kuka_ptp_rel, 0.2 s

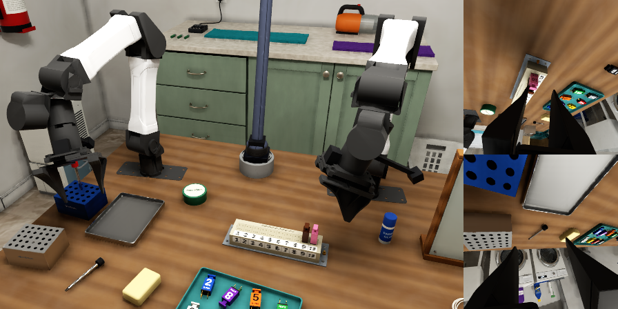R joints -19 -13 119 52 63 -38, 331 -338 114, 45 32 -83, -44 89 10, 75. L joints 15 -11 113 66 72 -67, 306 219 124, 11 -34 -93, 99 11 8, 36. Camera 911 106 602, -84 -17 -52, -19 98 -1

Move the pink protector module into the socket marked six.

L: PTP_REL {A1 2.84, A2 4.32, A3 -1.76, A4 2.77, A5 -4.91, A6 -6.20}
